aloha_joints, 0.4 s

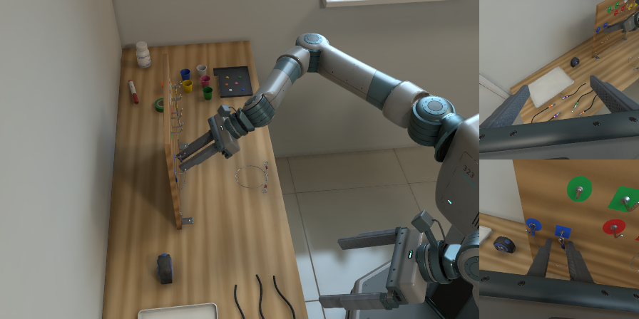R joints 84 82 -81 117 -138 59 64, 669 -559 218, 81 -23 -54, -28 -96 -1, 32. L joints 92 31 -47 111 -99 84 23, 626 29 447, 52 -61 -60, -80 -60 -8, 128. Torso joints 610. Base. Camera 1034 350 1289, -35 -58 -74, -86 52 0
[1.604, 0.540, -0.821, 1.934, -1.734, 1.468, 0.398, 1.00, 1.460, 1.438, -1.407, 2.034, -2.415, 1.028, 1.109, 0.25, 0.610, 0.000, 0.000, 0.000]

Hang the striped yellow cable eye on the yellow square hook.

[1.605, 0.540, -0.821, 1.935, -1.733, 1.469, 0.398, 1.00, 1.451, 1.527, -1.389, 2.160, -2.419, 1.071, 1.151, 0.25, 0.610, 0.000, 0.000, 0.000]
